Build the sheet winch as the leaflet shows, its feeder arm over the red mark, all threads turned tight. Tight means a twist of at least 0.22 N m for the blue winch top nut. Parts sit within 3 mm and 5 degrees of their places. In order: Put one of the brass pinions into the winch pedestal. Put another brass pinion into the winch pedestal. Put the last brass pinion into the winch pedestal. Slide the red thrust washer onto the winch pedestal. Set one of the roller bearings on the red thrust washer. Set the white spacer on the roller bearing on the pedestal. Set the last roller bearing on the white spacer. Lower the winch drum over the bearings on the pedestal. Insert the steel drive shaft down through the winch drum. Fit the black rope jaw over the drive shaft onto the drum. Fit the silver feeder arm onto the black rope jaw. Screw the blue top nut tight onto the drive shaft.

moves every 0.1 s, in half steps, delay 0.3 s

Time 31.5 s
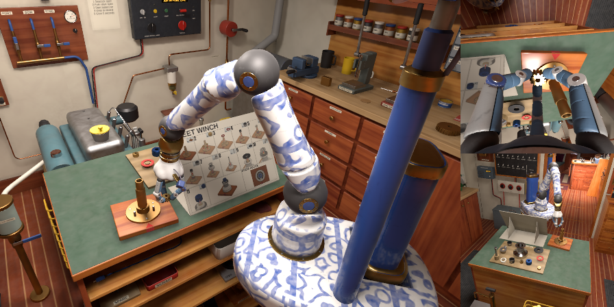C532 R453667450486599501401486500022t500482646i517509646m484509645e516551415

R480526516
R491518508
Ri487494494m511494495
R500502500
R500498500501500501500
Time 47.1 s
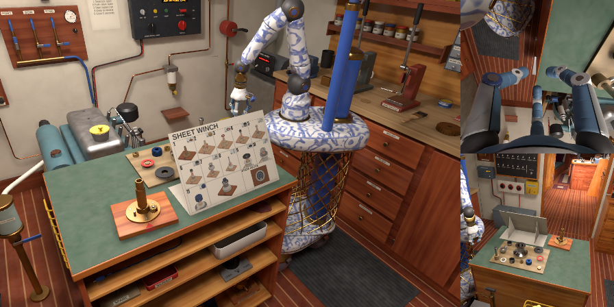C532 R515671619500600500403500477034t500475647i522512646m478512646e568545619

hold
hold
R500504504
hold
hold
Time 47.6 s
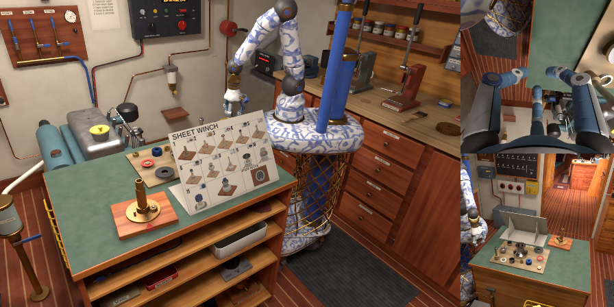C532 R509671616500600500403500478034t500475647i522512646m478512646e562545615

hold
R501494502
R498480501
R486464494500496500500
R467454483503494501500
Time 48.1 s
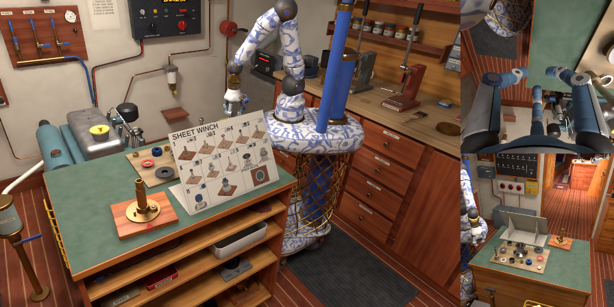C532 R509671616500600500403500478034t500475647i522512646m478512646e562545615

R442454467503492501500
R423462454502490499500
R409476446502488499500
R405488443504488500500
R404498441503488501500
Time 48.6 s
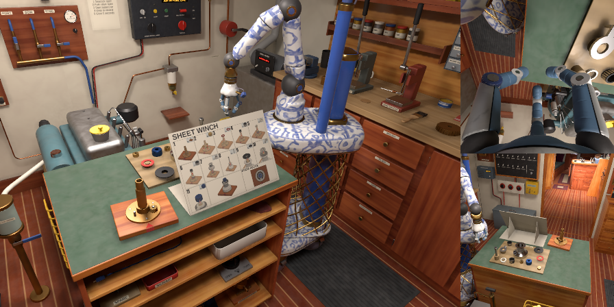C532 R502662611499600501403500474034t500475647i522512646m478512646e565544616

R402504440503486501500
R402512440503486501500
R404516441503488501500
R405520443503488501500
R405524443504488503500
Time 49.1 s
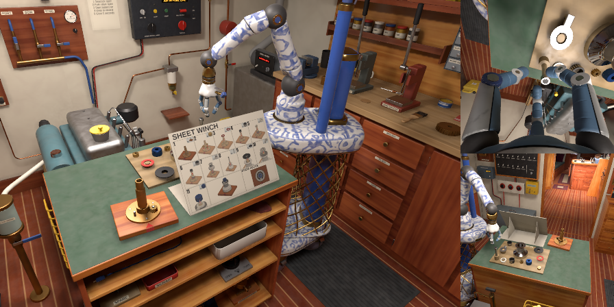C532 R477658595500600505407502463034t500475647i522512646m478512646e548551604

R406530445502488504500
R409534446501488502500
R416540451503488501500
R427544459503490501500
R446548469501492502500
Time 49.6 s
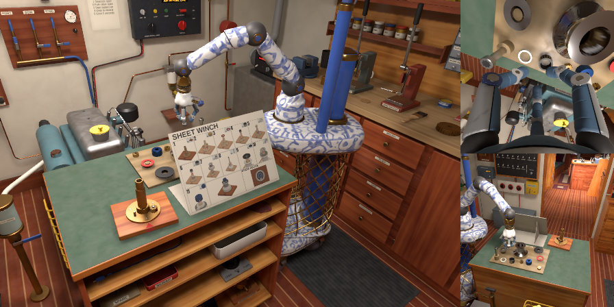C532 R452663579500600508411504454034t500475647i522512646m478512646e528567594

R467550483501494502500
R484552495
R496552502499498503500
R505542506
R506526508
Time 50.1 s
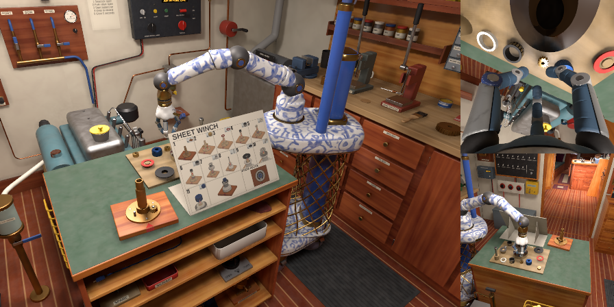C532 R434674568501599511416507447034t500475647i522512646m478512646e512589588

R505514506
hold
hold
hold
hold
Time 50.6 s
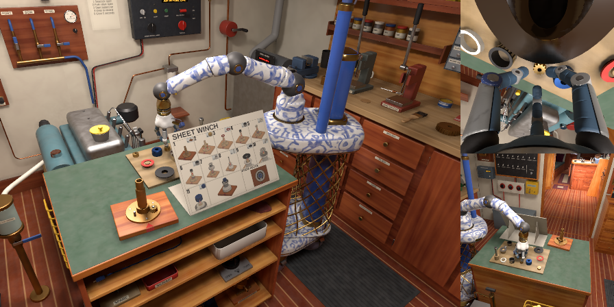C532 R433683568500599511416506446034t500475647i522512646m478512646e510594587

hold
R507500505
hold
R507500505
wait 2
R505508504
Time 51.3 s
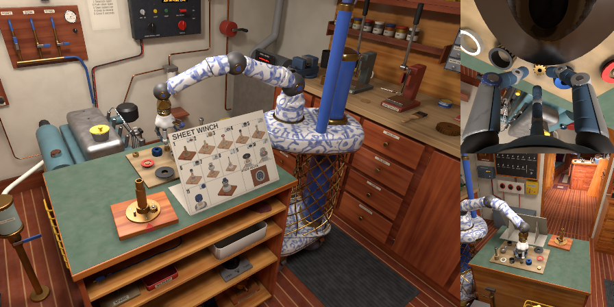C532 R433683568500599511416506446034t500475647i522512646m478512646e510594587

R504518503
R504530503
R504536503
R505534504
R505522506
R505510506
